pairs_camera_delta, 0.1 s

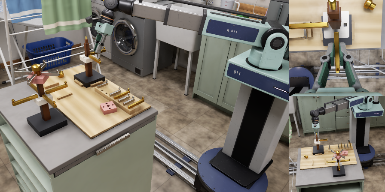R -229 -224 1227, -35 91 21, -69 -41 60, 10. Base. Camera 635, 4 -85 -53

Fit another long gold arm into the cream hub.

position x=+0 y=+1 z=+0 rotation rx=+0.0 ry=+0.0 rz=-0.1 grip=+14
